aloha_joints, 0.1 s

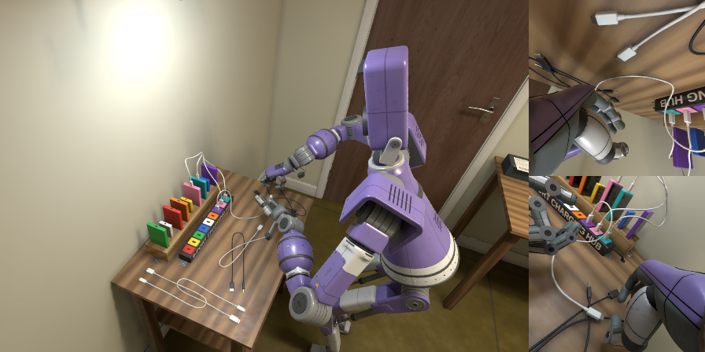R joints 79 56 -76 123 28 -62 59, 475 -142 49, 3 1 -100, 96 27 3, 11, tips 17 29 107, 17 65 107, 6 44 74, -10 40 66. L joints 47 41 -58 123 0 -30 -103, 484 3 112, 91 -38 18, 9 60 79, 19, tips 15 -29 124, 24 -63 125, 6 -64 125, -10 -40 66. Torso joints 398. Base. Camera 182 872 1049, 24 -71 -66, -92 -38 8
[0.821, 0.719, -1.007, 2.144, -0.001, -0.530, -1.790, 0.20, 0.015, -0.029, 0.124, 0.024, -0.063, 0.125, 0.006, -0.064, 0.125, -0.010, -0.040, 0.066, 1.377, 0.976, -1.326, 2.139, 0.495, -1.079, 1.037, 0.11, 0.017, 0.029, 0.107, 0.017, 0.065, 0.107, 0.006, 0.044, 0.074, -0.010, 0.040, 0.066, 0.398, 0.000, 0.000, 0.000]

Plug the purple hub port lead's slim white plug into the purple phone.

[0.857, 0.749, -1.087, 2.133, -0.110, -0.487, -1.925, 0.20, 0.015, -0.029, 0.124, 0.024, -0.063, 0.125, 0.006, -0.064, 0.125, -0.010, -0.040, 0.066, 1.378, 0.976, -1.327, 2.139, 0.495, -1.076, 1.034, 0.11, 0.017, 0.028, 0.106, 0.017, 0.065, 0.107, 0.006, 0.044, 0.074, -0.010, 0.041, 0.065, 0.398, 0.000, 0.000, 0.000]
